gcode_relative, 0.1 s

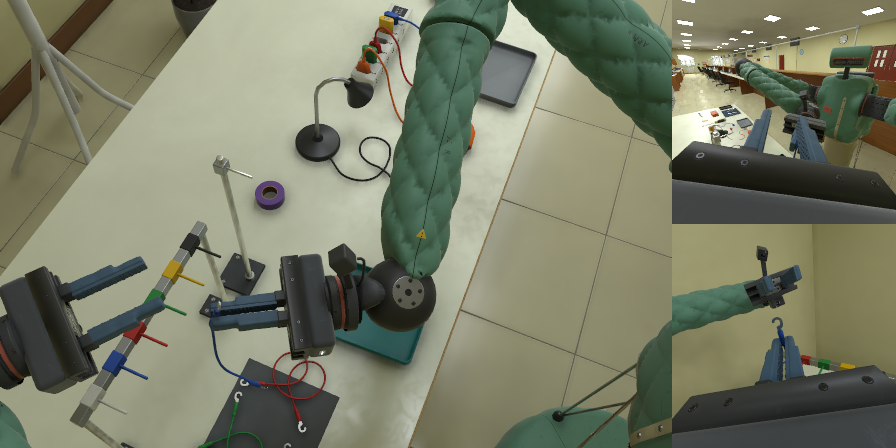R 739 160 397, 88 47 11, 46 -88 10, 5. L 801 185 483, -69 -72 3, -70 67 -24, 36. Camera 526 398 1079, 16 -49 -86, -95 -31 0

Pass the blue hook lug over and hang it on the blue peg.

T1 G91 G1 X2.9 Y11.2 Z-10.0 A0.2 B1.9 C-3.5 S5.0
T2 G91 G1 X-0.1 Y0.2 Z0.0
